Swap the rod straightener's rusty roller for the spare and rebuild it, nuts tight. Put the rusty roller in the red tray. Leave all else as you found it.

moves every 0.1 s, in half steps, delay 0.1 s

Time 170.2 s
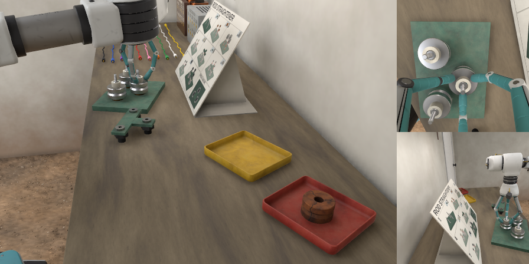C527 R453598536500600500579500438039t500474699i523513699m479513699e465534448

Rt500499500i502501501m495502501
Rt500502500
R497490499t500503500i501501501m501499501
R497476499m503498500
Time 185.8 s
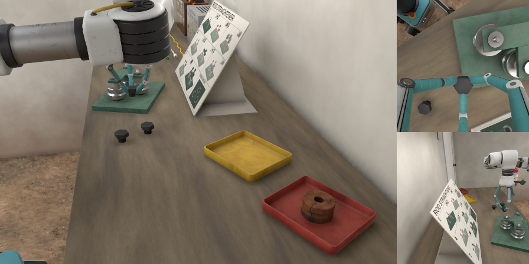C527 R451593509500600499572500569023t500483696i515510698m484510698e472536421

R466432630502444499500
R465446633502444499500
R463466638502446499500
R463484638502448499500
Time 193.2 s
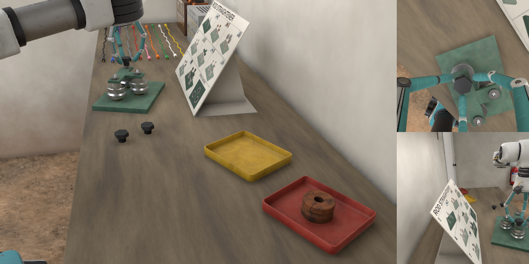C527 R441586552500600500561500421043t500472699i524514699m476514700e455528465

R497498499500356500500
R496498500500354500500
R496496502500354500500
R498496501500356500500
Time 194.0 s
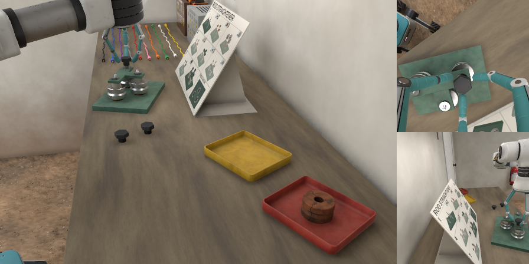C527 R441586552500600500565500576043t500472699i524514699m476514700e455529464

R496498500499398498500t500502501i498499501m503498500
R496498502500438500500t500507501i497498501m505497500
R498498501500470500500t500504500i496498500
Rt500506500i495497500m505497500
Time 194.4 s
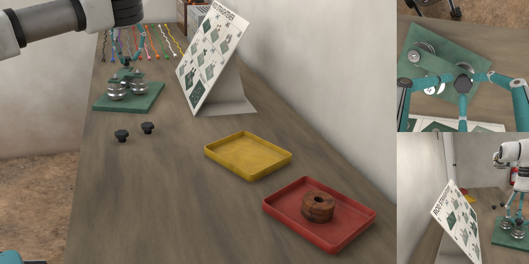C527 R441586552500600500516500599035t500477700i522512700m479512700e455529465

R497498499500508500500t500505499i494497499m505497499
R496498500500548500500t500518494i479488492m520488492
R496498500500592500500t500522492i474485489m525485489
R496498500500626500500t500519493i477487490m523486490
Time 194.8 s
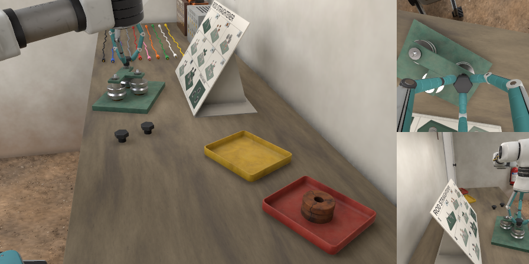C527 R441586551500600500527500596025t500481699i517510699m484510699e455529465

R496496502500640500500t500520493i475486489m524485489
R496496502500644500500t500521493i474485489m525484489
R498496501500646500500t500522492i472484488m527484488
R498498501500646500500
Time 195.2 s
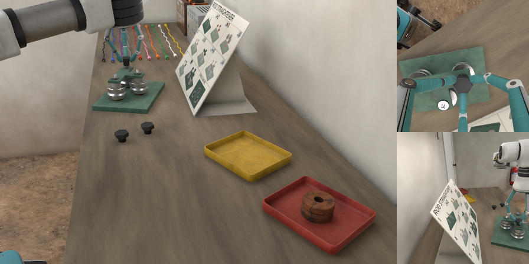C527 R441586551500600500582500557025t500482698i517510699m484509699e455529465

R498498501502646499500
R498498501502646499500
R498496501502644499500
R498496501500644500500
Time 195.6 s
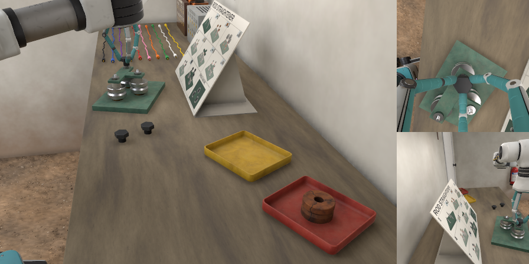C527 R441586551500600500594500467025t500482698i517510699m484510699e455528464

R498496501500644500500
R498498501500646500500
R498498501500646500500
R497498499500646500500
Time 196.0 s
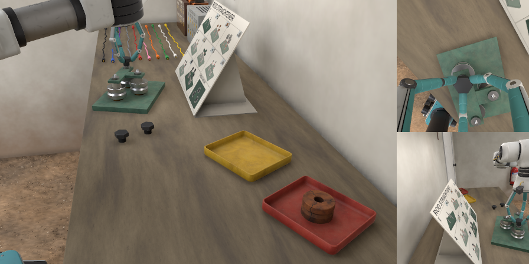C527 R441586552500600500548500412025t500482698i517510699m484510699e455528465

R499496498500646500500
R497496499500644500500m527482488
R497498499500644500500
R497498499500644500500
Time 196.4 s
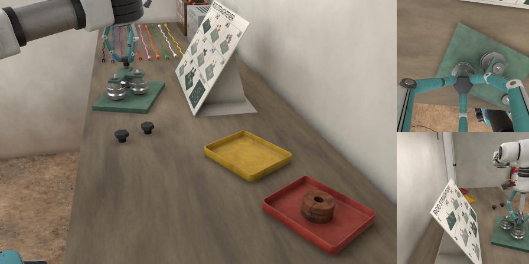C527 R441586552500600500457500410025t500482698i517510699m484510699e455527464

R497498499500646500500
R497496499500646500500
R497496499500646500500
R497498499500644500500e498488501
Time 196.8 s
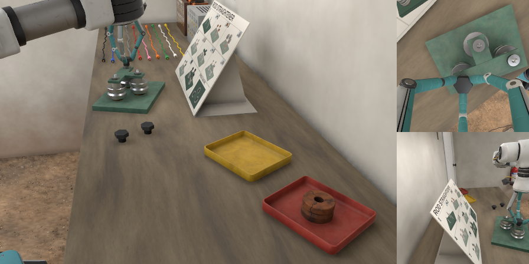C527 R441586552500600500404500471025t500482698i516510699m484510699e455527464

R497498499500642500500t500514495i480489492m519488492
R497498499499628498500t500514496m518488493
R496496500500606500500t500511497i485492495m514491495
R496498500500568500500t500504499i495497499m505497499
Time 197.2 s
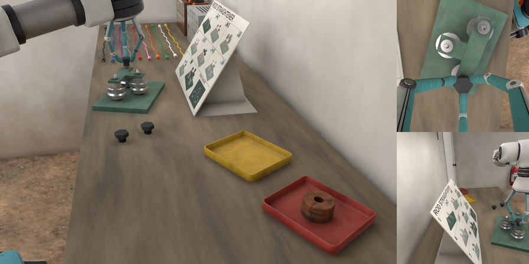C527 R441587552500600500409500541025t500482698i517510699m484510699e455525464

R497498499500532500500t500500499i501500500m500501500
Rt500499500i501501500m499501500
Rt500499500i501501500m499500500
Rt500498500i501501500m498500500
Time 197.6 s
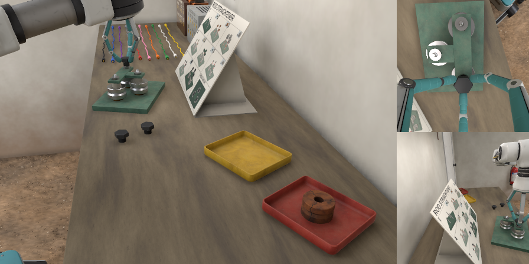C527 R441586551500600500424500565029t500480698i519511699m482511699e455524464

Rt500494500i505503500m495502500
Rt500494501m494503500
Rt500495501i504502500
hold
R496498502500476500500i501500500
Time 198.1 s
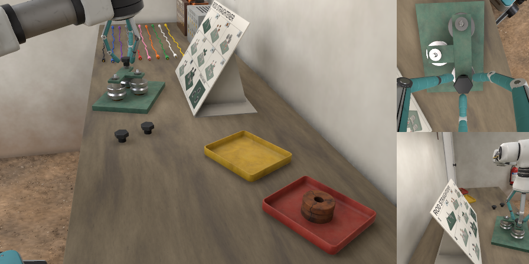C527 R441587551500600500424500565041t500473699i523514699m476514699e455524464

R496498502500430500500t500499500
R496498502500388500500
R497498499499364498500
R497498499499358498500
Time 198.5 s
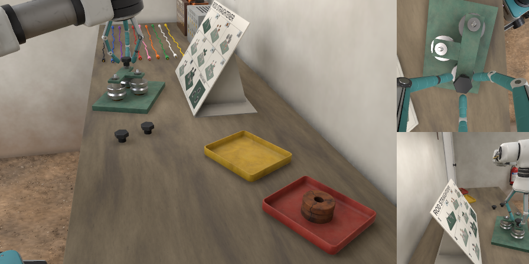C527 R441587552500600500408500539043t500472699i524514699m476514699e455525464

R497496499500356500500
R496496500500356500500
R497498499500356500500
R497498499500356500500
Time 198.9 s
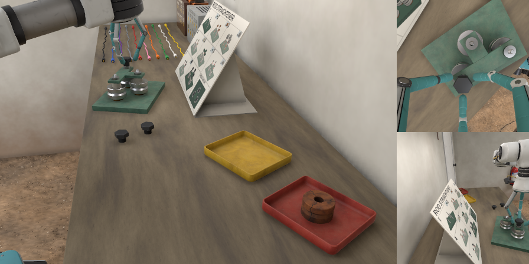C527 R441586552500600500409500459043t500472699i524514699m476514699e455526464

R497498499500356500500
R498498501500354500500
R496498502500354500500
R496498500500354500500
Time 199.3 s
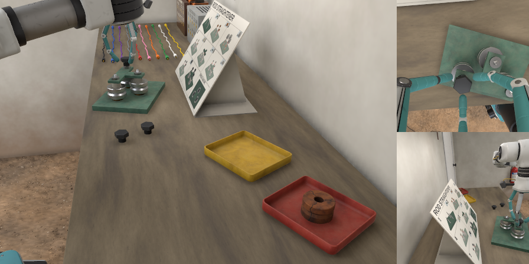C527 R441586551500600500469500405043t500472699i524514699m476514699e455527464

R496498500500356500500
R497498499502356499500
R497498499502356499500
R498498501500356500500
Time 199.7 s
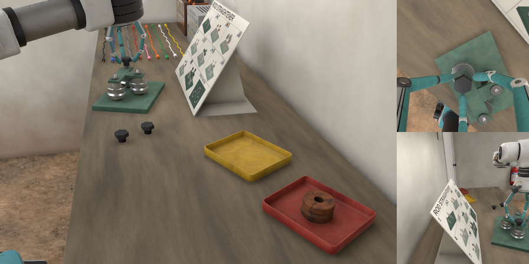C527 R441586551500600500559500419043t500472699i524514699m476514699e455528464

R498498501499356498500
R496498502499356498500
R496498500500354500500
R496498500500354500500
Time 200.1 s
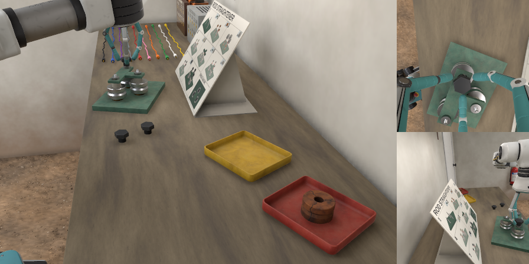C527 R441586552500600500598500479043t500472699i524514699m476514699e455528465

R497498499500354500500
R498498501500356500500
R497498499500356500500
R498498501499366498500
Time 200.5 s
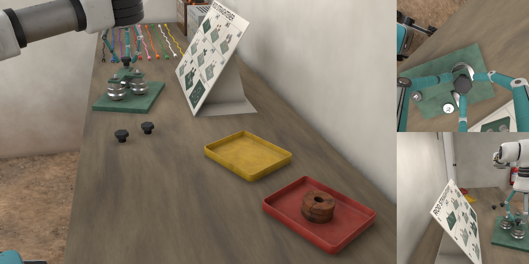C527 R441586552500600500581500559043t500472699i524514699m476514699e455529464

R497498499499380498500
R497498499499412498500t500505500i496498500m504498500
R496498500500450500500
Rt500505500i496498500m504498500
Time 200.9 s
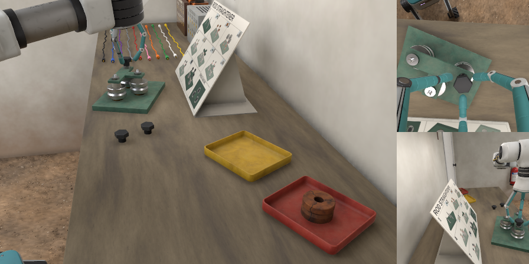C527 R441586551500600500522500597042t500473699i524514699m476514699e455529465

Rt500505500i496498500m504498500
R498498501500526500500i496498500m504497500
R498498501500572500500t500501500i499500500m500499500
R498498501500614500500t500510497i488493496m511493496
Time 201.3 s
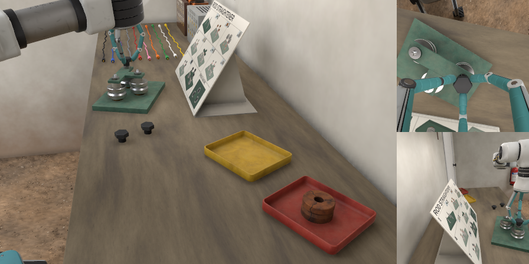C527 R441586552500600500516500599029t500479700i518511699m482511699e455529465

R497498499500636500500t500521492i475485489m525486489
R497498499500642500500t500529488i465480483m534481484
R497498499500644500500t500527489i467481484m532481485
R498498501500644500500t500528489i464480483m533479484
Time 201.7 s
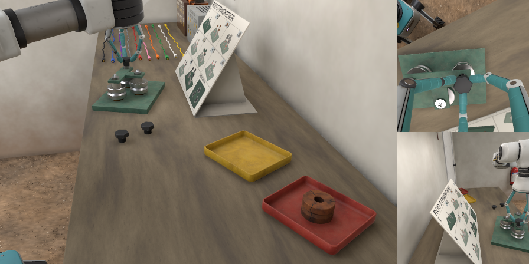C527 R441587551500600500582500557025t500482698i517510699m484510698e455529464

R498498501500646500500t500529488i462479481m535478482
R498498501500646500500t500526490i465481483m532480484
R498498501500646500500t500529488i463479481m535478482
R498498501500644500500
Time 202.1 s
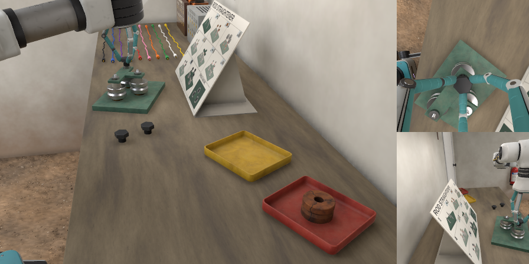C527 R441587551500600500599500487025t500482698i516510698m484510698e455529465

R498498501500644500500i463478481m536478482
R497498499500644500500t500530488i462478480m537478481
R497496499500646500500i462477480m538478481
R497498499502646499500t500527489i465479482m534480483
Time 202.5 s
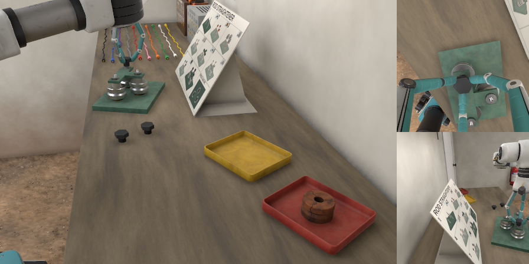C527 R441587552500600500548500412024t500482698i516510698m484510698e455528464

R497498499500646500500t500521493i473484488m526484489
R497498499500644500500t500520493
R497498499500644500500t500521493i472484488
R497498499499644498500
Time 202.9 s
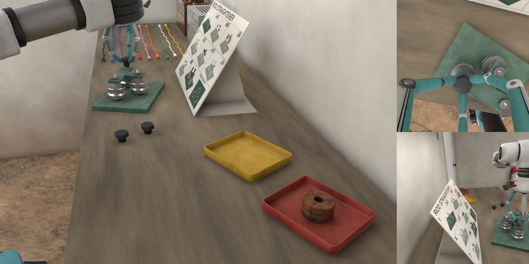C527 R441587552500600500477500403025t500481698i516510698m484510698e455528464

R497498499500646500500
R497498499500646500500
R497498499500646500500
R497498499500644500500
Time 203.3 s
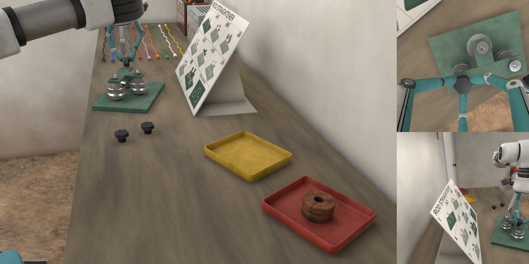C527 R441587552500600500412500452025t500482698i516510698m483510698e455527464

R496498500500644500500i472483487m528483487
R497498499500636500500t500520493i474484488m526485489e498492501
R497498499500620500500
R498498501500588500500t500510497i487492495m513492495
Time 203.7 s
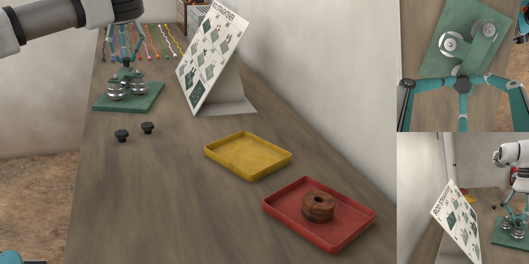C527 R441587551500600500409500541025t500482698i516510698m484510698e455526464

Rt500499500i499500500m500499500
Ri500501500m499500500
R496498500t500499500i501501500m498500500
Rt500499500i501501500m498500500
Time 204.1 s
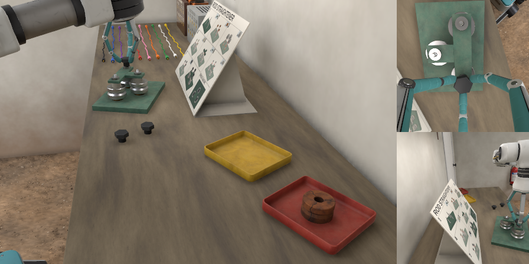C527 R441587552500600500424500565029t500480698i518511699m482511699e455525464

Rt500498500i501501500m498501500
Rt500493500i504503500m495503500
Ri505502500
Rt500496501m496502501
R498498501499492498500t500499501
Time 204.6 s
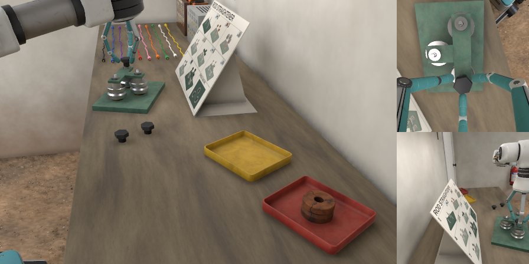C527 R441587551500600500424500565041t500473698i523514699m477513699e455525464

R498498501499454498500
R498498501499408498500
R497498499500374500500
R497498499500360500500
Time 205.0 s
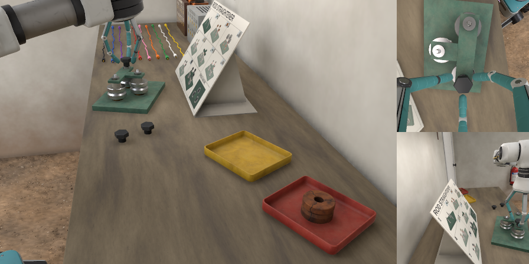C527 R441587552500600500412500548043t500472699i524514699m475514700e455525464

R497498499500356500500
R496498500500356500500
R496498500500356500500
R496498502500356500500
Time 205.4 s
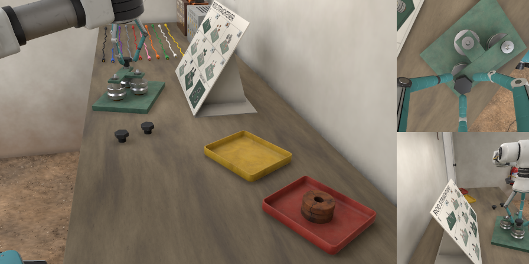C527 R441587551500600500405500469043t500472699i524514699m475514700e455526464

R498498501499354498500
R498498501499354498500
R497498499499354498500
R496498500500356500500
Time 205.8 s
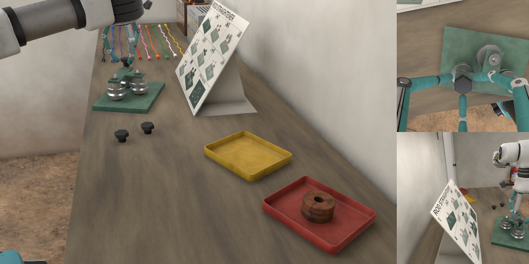C527 R441587552500600500460500408043t500472699i524514699m475514700e455527464

R496498500500356500500
R497498499500356500500
R497498499500356500500
R497498499500356500500
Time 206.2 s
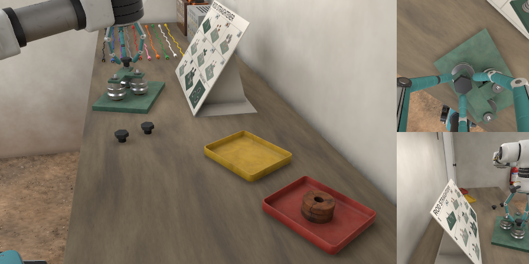C527 R441587552500600500550500414043t500472699i524514699m475514700e455528464

R498498501500356500500
R498498501500354500500
R498498501500354500500
R496498500500354500500
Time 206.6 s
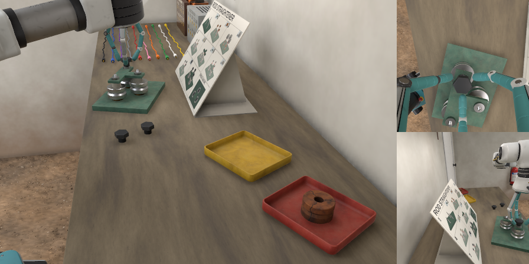C527 R442587551500600500598500480043t500472699i524514699m475514700e455529464

R496498500500356500500
R496498500499356498500
R497498499499356498500
R497498499499358498500
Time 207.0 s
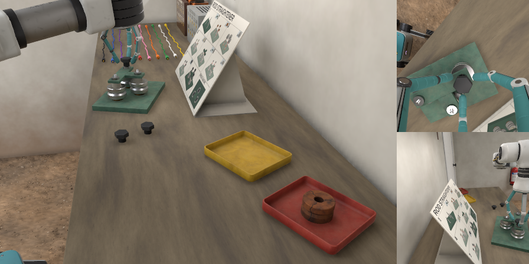C527 R441587551500600500581500559043t500472699i524514699m475514700e455529465

R498498501500372500500
R498498501500394500500t500503500i498499501m503498500
R498498501500432500500t500505500i497498501m505497500
Rt500505500i496498500
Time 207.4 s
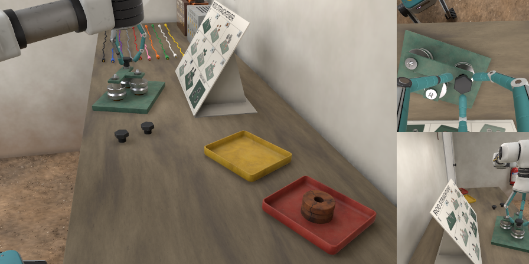C527 R441587552500600500522500597040t500474699i523513699m477513700e455530465

Rt500505500i495497500m505497500
R496498500500508500500t500505500i495497500m504498500
R496498500500548500500t500511497i485491495m515491495
R496498500500594500500t500524491i470483487m530483487
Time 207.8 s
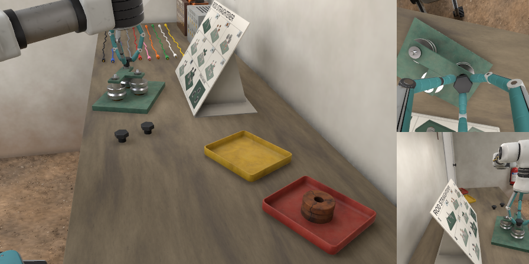C527 R441587551500600500516500599029t500479700i518510700m482510700e455530465

R497498499500628500500t500524491i470483486m530482486
R498498501500640500500t500521492i473485488m527484488
R498498501500644500500t500519493i474486489m525484489
R498498501500644500500i475486489
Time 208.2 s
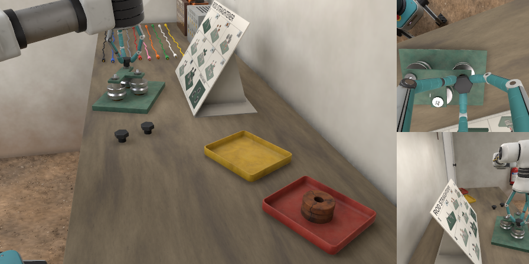C527 R441587551500600500576500565025t500481698i517509699m484510699e455529465

R498498501500646500500i474486489
R498498501500644500500t500521492i472485487m527483487
R498498501500646500500t500522492i471485487m529483487
R498498501500644500500t500523492i470484487m530482486
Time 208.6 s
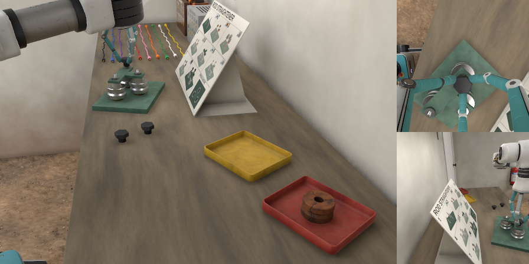C527 R441587551500600500600500498025t500481698i517509699m484509699e455529465

R497496499502646499500t500526490i468482485m533481484
R497496499502644499500i467482484m533480483
R497496499502646499500m533480484
R498496501500644500500
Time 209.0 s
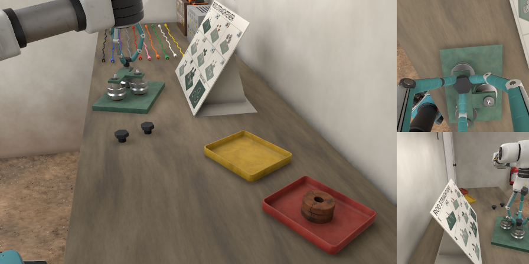C527 R441587551500600500565500424025t500481698i516509699m484509699e455529464

R498496501500646500500t500527490i466481484m534480483
R498498501500644500500
R497498499500646500500t500526490
R497498499500644500500i467481484
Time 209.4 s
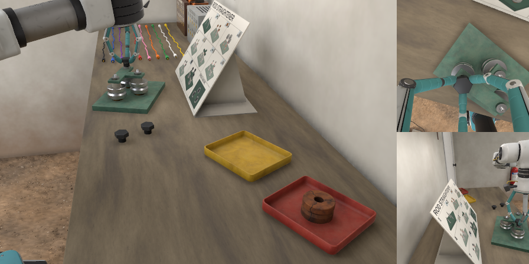C527 R441587552500600500477500403025t500482698i516510699m484509699e455528464

R497496499500646500500
R497496499500644500500
R497496499500646500500e498492501
R497498499500644500500
